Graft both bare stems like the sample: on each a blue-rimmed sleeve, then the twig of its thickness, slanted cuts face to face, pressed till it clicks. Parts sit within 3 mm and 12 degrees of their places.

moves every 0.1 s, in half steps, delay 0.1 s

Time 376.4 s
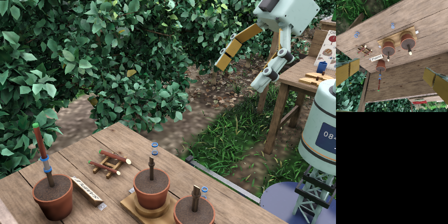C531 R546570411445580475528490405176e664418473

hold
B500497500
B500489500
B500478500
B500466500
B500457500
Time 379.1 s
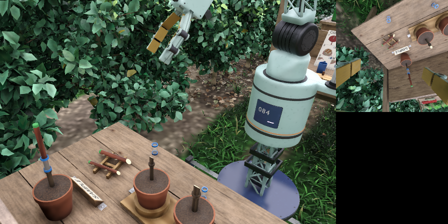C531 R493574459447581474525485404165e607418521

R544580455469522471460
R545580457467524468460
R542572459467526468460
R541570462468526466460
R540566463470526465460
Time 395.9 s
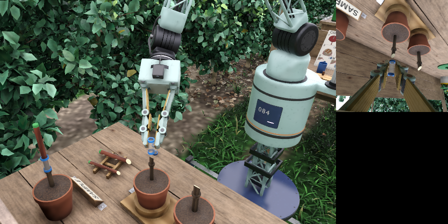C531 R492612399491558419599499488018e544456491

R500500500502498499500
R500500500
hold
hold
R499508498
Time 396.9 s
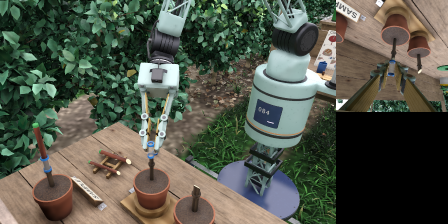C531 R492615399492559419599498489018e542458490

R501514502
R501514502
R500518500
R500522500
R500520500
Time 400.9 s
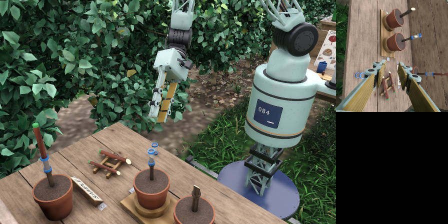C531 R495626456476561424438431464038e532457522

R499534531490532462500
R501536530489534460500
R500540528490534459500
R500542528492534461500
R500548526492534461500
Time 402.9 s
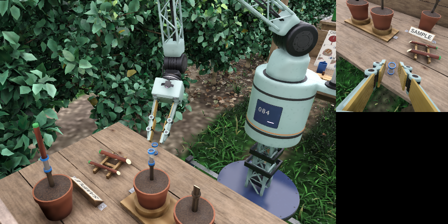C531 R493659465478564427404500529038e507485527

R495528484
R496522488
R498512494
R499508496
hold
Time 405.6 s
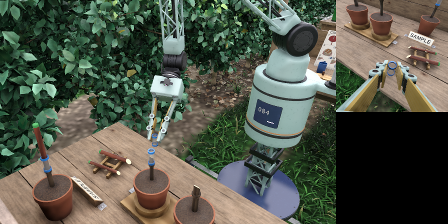C531 R492652460478564426404500529023e510481523

R519428437504498505500
R523422423502496503500
R526422418501496504500
R527426415501498504500
R527430409
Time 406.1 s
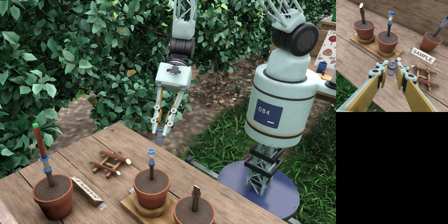C531 R498632441477566428404495527023e531461509

R529432408498500501500
R529438405498502501500
R531442404
R531444401497502500500
R530448400
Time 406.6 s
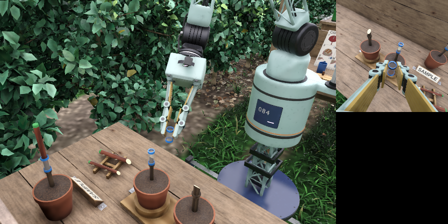C531 R506615416475566429404494528023e554447494

R533454397496502498500
R533460394494502499500
R533466394493502498500
R534474391493500498500
R533482394495498497500
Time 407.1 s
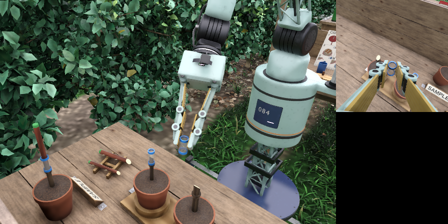C531 R515604388475565428405497530023e571442482

R529496405
R523510426496498498500
R512522454496498498500
R504530479
R500524497499498498500
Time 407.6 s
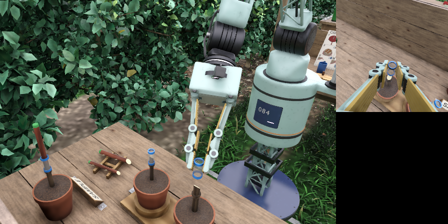C531 R521606368477565427404499529023e576445470

R500518503
hold
hold
R498500501
hold
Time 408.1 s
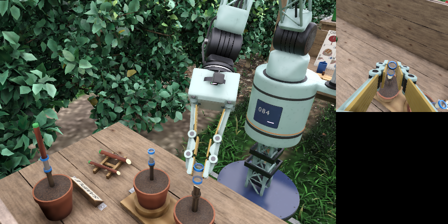C531 R521609368478564427404500529023e574448468

hold
hold
R500508500
R500516500
R500518500
R500516500
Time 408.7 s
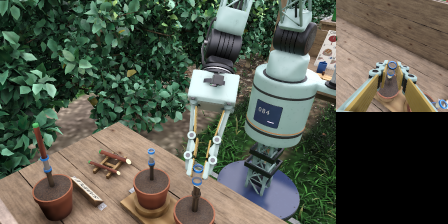C531 R521611368478565427404500529023e573449467

R501516502
R501520502
R502520503
R501520502
R500520500
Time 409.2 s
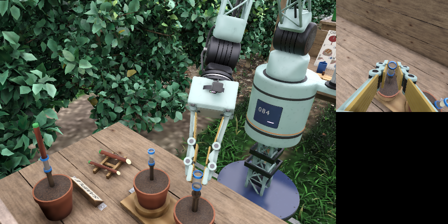C531 R521615369478564427404500529023e570452464

R500520500
R500516500
R500508500
hold
hold
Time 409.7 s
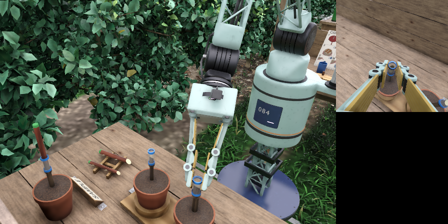C531 R521620369478564427404500529023e568455462

R500500500500500500515
hold
hold
hold
hold
hold
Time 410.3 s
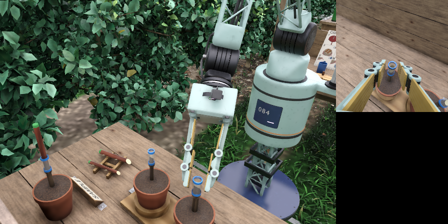C531 R521620369478564427404500529038e568455462

R502488506
R504466515
R496446534503506500500
R474438554508514501500
R451442570516524500497
R431454583520534497500
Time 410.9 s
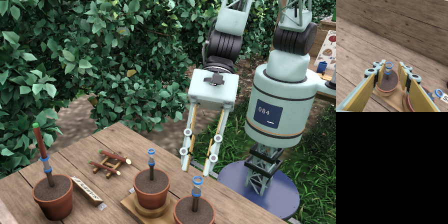C531 R519610375474566429406499533038e574446470

R420472586525540490500
R416486590528544488500
R418494586528546483500
R424502581527546479500
R421508578524546473500
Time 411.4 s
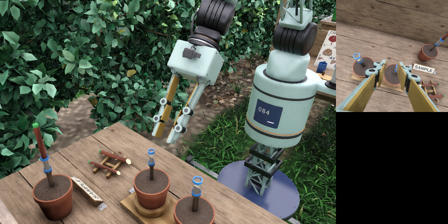C531 R500603398462581455422498563035e580438482

R419510575522544470500
R422516572518544465500
R435526567515542465500
R440532563511540463500
R442534559509538463500
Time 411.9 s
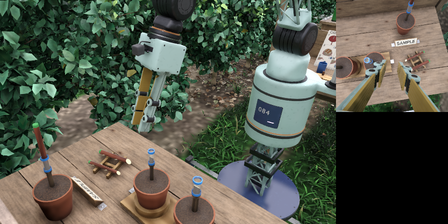C531 R482607417477596483452504587035e567443483

R446536554506536459500
R447538552502536458500
R449540551499534457500
R450542550494530457500
R452546549491528456500
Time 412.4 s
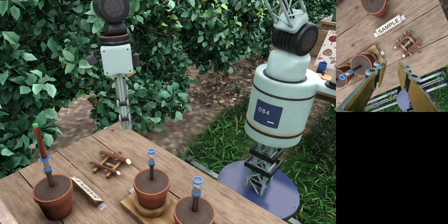C531 R467616431511599489486512598035e541461486

R450550550488526456500
R454552545485524456500
R457552542483520460500
R458552541482518461500
R460552537481516464500
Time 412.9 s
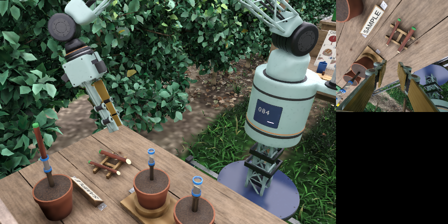C531 R455628444544586475515521597035e511489497

R462556536479514468500
R463556534479512471500
R463560534479512473500
R465564530480510475500
R470562526481508479500
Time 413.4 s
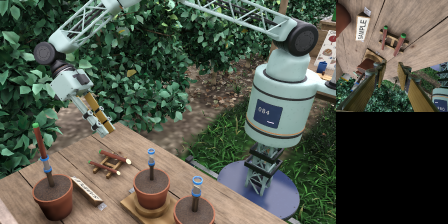C531 R445642454562565457533528590035e490524510

R475558520482506484500
R482548512486504488500
R490536503491502495500
R498522497
R500510497497502500500
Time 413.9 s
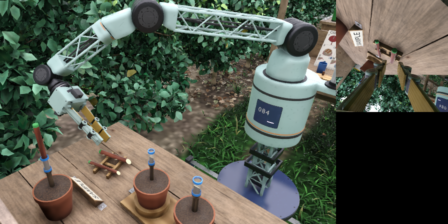C531 R439655459569550448540533585035e482553518

hold
hold
hold
R501510494
R503522488
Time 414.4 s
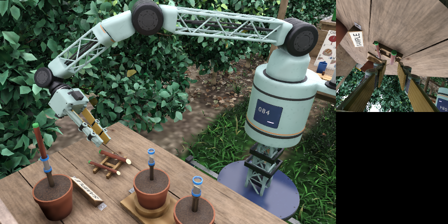C531 R439656458568549446541534584035e481554518

R505532483
R505532483
R504528486
R504522489
R503512495
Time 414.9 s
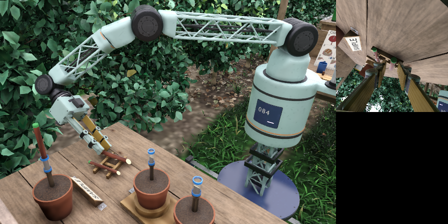C531 R440663455569549447541534584035e481560516

R500506497
hold
hold
hold
R500500500501500502479
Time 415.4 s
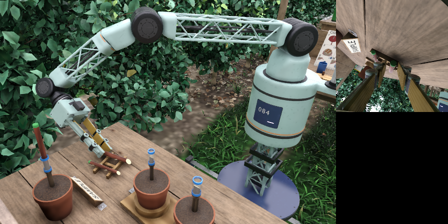C531 R440665454568549446541534584035e481561515

hold
R500498500500500500500
R500500500
hold
hold
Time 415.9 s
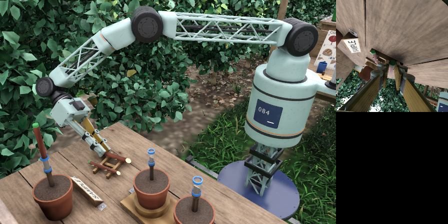C531 R440665454568550447541534584016e481560515

R500494500500500500497
R500482500
R500470500
R500462500
R498462501
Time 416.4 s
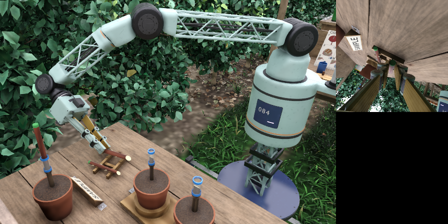C531 R440661454568550446541534584016e481557515

R500468500
R500482500
hold
hold
R500500500
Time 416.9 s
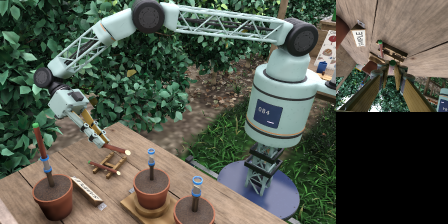C531 R440655454568550447541534584016e482551515

hold
R505488496503500498500
R511468488508498497500
R523444474518498496500
R536428461527496496500
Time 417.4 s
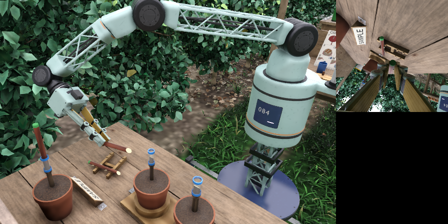C531 R442651452569551449541530586016e483549514

R544418450536496494500
R551414442542496495500
R554416439546498497500
R555416438550500499500
R555420438552500502500
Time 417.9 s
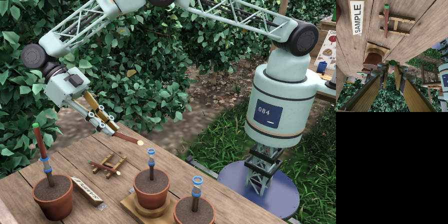C531 R454629438571563469542497591016e493525498

R554426439553502506500
R554428439553506509500
R552432440552508510500
R552436440550508514500
R552438440548510518500
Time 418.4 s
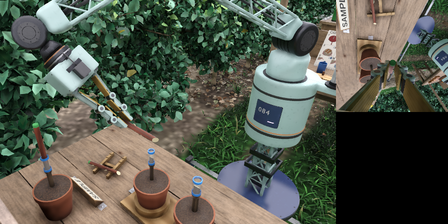C531 R468610422565576499549459577016e510505476

R552440440546512522500
R552442440543512525500
R555444438541514529500
R555444438539514530500
R557446437536516533500
